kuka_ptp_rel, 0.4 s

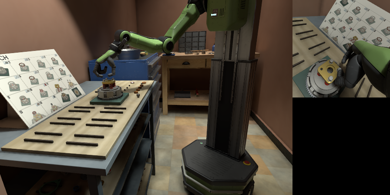R joints 42 9 64 -69 28, 712 -251 941, 9 16 -98, 88 -48 0, 11, tips 17 28 107, 18 65 108, 6 43 74, -10 41 66. Torso joints 761. Base. Camera 1144 554 1121, -62 -72 -31, -75 66 -5

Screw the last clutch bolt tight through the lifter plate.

PTP_REL {A1 2.93, A2 -0.49, A3 -1.50, A4 -2.78, A5 -13.09}
GRIP(11.0)
